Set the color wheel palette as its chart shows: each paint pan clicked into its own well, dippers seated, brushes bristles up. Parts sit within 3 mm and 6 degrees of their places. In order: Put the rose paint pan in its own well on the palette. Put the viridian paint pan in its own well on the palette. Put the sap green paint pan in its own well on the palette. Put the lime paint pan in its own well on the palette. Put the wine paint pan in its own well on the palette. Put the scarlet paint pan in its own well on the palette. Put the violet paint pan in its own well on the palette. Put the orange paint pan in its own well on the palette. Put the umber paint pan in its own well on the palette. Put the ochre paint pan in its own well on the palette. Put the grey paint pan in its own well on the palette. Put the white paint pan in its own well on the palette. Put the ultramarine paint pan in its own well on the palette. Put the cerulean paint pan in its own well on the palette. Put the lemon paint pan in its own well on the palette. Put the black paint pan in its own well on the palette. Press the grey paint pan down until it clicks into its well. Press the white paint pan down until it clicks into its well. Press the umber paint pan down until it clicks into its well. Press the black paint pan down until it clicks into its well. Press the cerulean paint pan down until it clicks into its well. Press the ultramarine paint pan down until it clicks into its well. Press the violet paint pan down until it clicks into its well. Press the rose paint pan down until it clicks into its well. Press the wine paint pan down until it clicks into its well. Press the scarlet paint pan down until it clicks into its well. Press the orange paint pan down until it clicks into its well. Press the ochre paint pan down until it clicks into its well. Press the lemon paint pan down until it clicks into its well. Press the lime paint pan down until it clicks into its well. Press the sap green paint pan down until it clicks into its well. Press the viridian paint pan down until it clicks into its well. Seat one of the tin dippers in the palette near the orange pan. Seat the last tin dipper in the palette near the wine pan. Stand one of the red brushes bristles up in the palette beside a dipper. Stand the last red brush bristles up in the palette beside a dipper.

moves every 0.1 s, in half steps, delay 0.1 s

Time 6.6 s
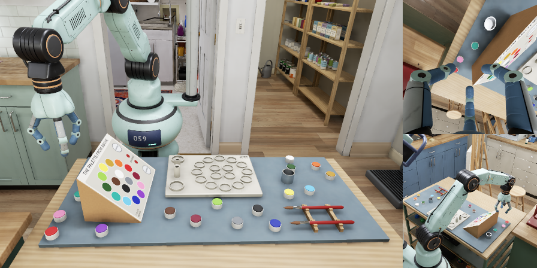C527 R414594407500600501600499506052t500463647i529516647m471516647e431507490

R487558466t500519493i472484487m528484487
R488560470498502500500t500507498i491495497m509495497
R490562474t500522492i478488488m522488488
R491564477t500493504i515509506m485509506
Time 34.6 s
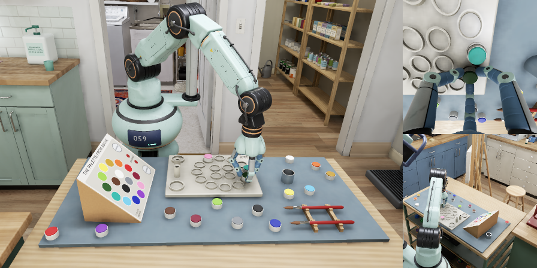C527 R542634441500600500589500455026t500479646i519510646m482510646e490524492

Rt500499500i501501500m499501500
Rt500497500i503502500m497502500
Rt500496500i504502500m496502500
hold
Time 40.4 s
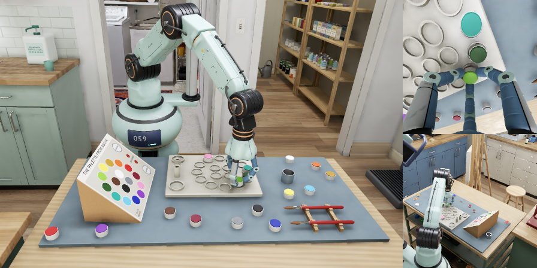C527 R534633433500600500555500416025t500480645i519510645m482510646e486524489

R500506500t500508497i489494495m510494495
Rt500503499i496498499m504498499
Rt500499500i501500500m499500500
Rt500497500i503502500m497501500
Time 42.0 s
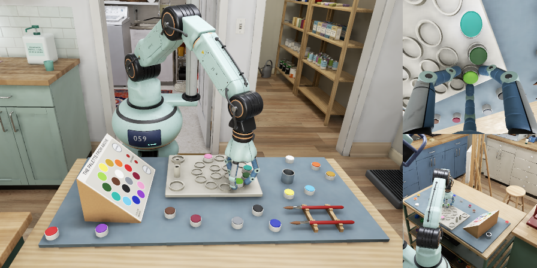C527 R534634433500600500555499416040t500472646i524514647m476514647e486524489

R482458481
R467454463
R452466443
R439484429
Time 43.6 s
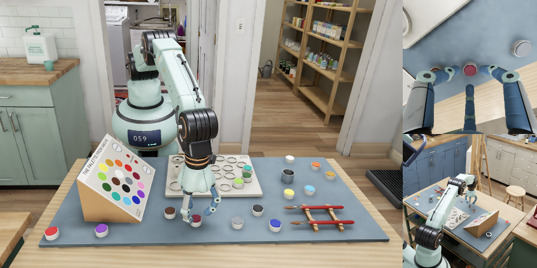C527 R502632395500600500555500416043t500470646i526515647m475515647e471541471

hold
hold
R500512500
R500524502
R500528502
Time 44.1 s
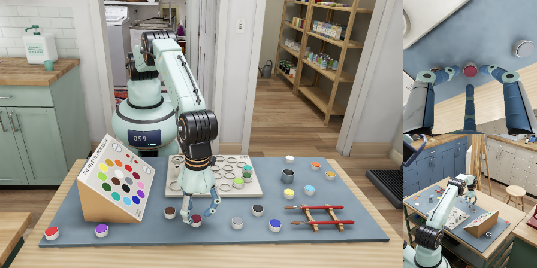C527 R502633395500600500555500416043t500470646i526515647m475515647e471541471

R500522500t500506500i494497500m506497500
R500514500t500512500i490494500m510494500
Rt500504500i497499499m502498499
Rt500505498i493496497m507496497
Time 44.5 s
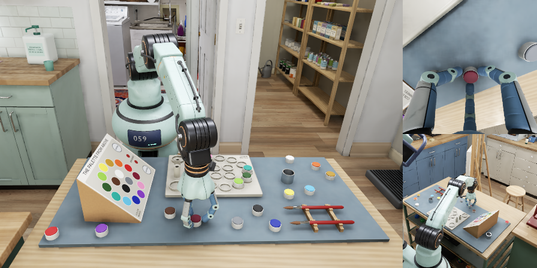C527 R502638395500600500555500416034t500475647i522512647m479513647e471543470

R500500500t500508496i488493494m512493494
Rt500513495i483490492m518490492
hold
R502498502
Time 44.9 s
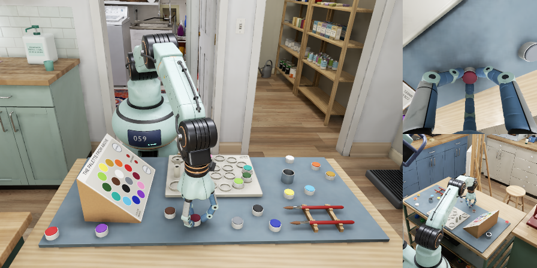C527 R502638395500600500555500416025t500479646i518510645m482510646e471543470

R502490514
R501480533
R501472561
R504470587
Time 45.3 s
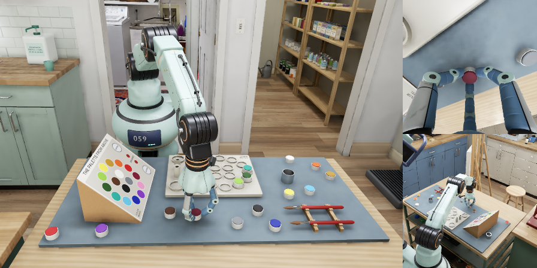C527 R502636400500600499555500416025t500479646i518510646m482510646e471538472

R504472602
R503476607
R503480607
R505484608
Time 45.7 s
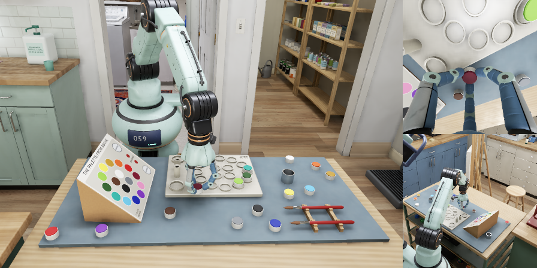C527 R503630422500600499555499416025t500479646i518510646m482510646e470519484

R504486610
R504490610
R503494606
R504498600
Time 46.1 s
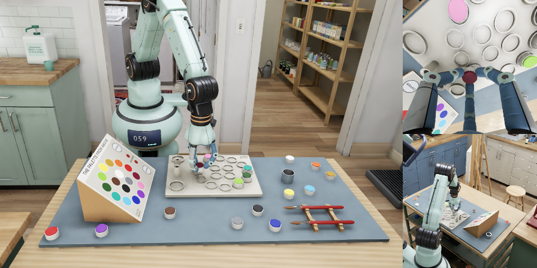C527 R503627443500600499555499416025t500479646i518510646m482510646e468505497

R503506577
R501514549
R501512522
hold
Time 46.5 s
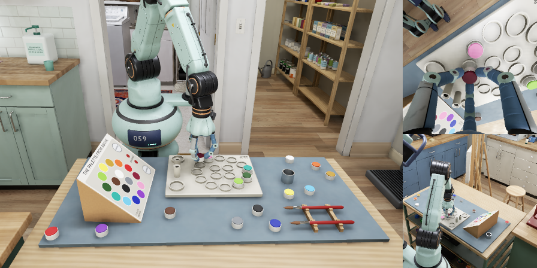C527 R504629461500600499555499416025t500479646i518510646m482510646e468500505

R500502500
hold
hold
hold
R500512500
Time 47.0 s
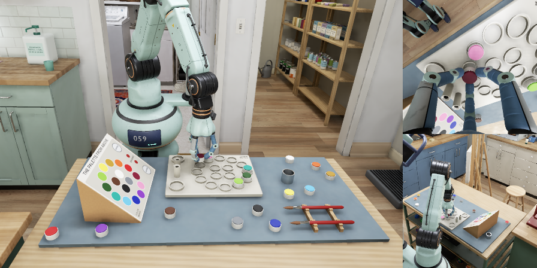C527 R504629461500600500555500416025t500479646i518510646m482510646e468500505

R500524498
R500524498
R500516498
R498510500
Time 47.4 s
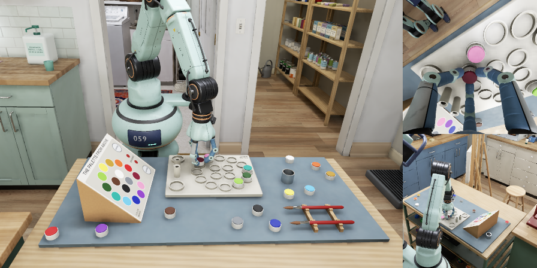C527 R504633461500600500555500416025t500479646i518510646m482510646e470502502

R500506500t500509497i488494495m512493495
Rt500503499i496498499m504498499
Rt500499500i501501500m499500500
Rt500497500i503501500m497501500
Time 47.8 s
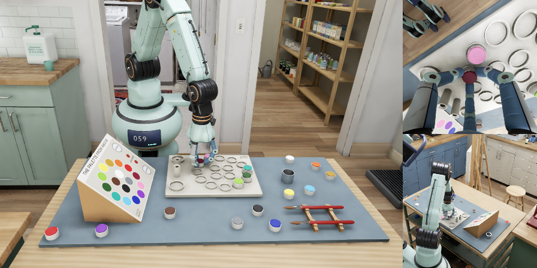C527 R504634461500600500555500416026t500478646i519510646m482510646e470503502

Rt500495500i504502500m496502500
hold
Rt500498500m497502500
Rt500499500i501501500m498502500
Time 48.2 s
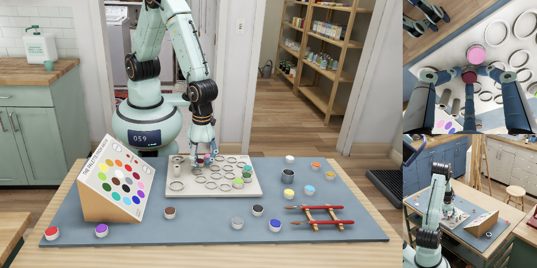C527 R504634461500600500555500416036t500473646i523512646m478512646e470503502

Ri501501500
hold
Rm499501500
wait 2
R494482497t500497500i502502500m498501500
R487460492500498500500
R467442479500496500500m498501500
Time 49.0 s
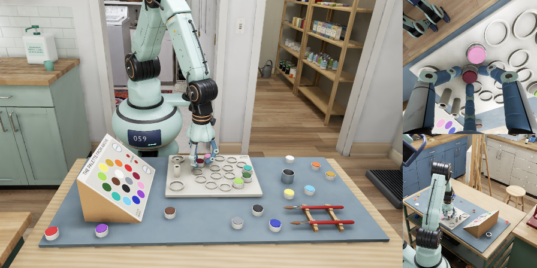C527 R504633460500600499555500416039t500473646i524513646m476514646e469502502

R449434462500494500500
R435440446500494500500
R426446435500494500500
R423454430502492500500
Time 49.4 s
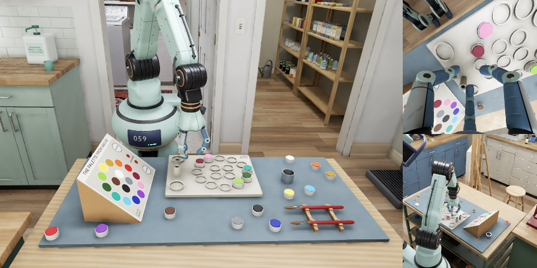C527 R494620453500600499558499418043t500470646i526515646m474515646e461497506

R424458426500492502500
R428466427500494502500
R426466423500494502500
R426468421500492502500
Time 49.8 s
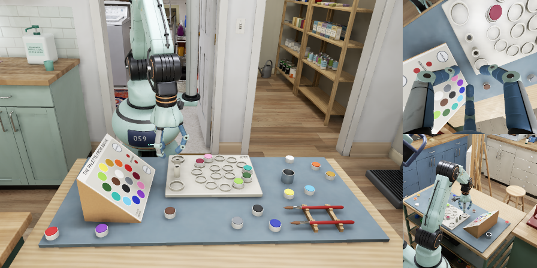C527 R477611437501600500562500422043t500470646i526515646m474515646e454497503

R428472421500492502500
R429474419498492502500
R429476419498494500500
R427478419500494500500
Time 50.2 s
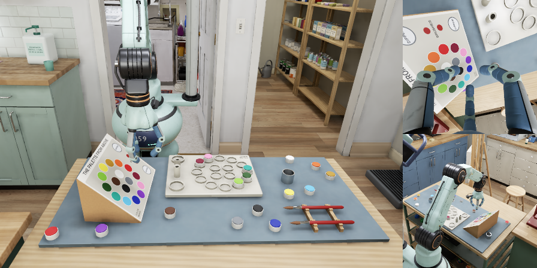C527 R461604419500600500567500426043t500470646i526515646m474515646e449502496

R427480419500492502500
R427486419498492502500
R425490420498492502500
R420500424498494500500
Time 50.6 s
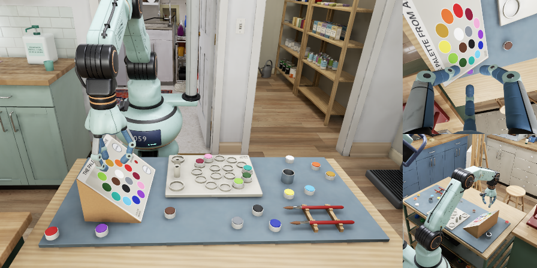C527 R445599401500600500571500430043t500470646i526515646m474515646e443512484

R415510427498494500500
R414530439500492502500
R416548450500492502500
R426568465498494502500
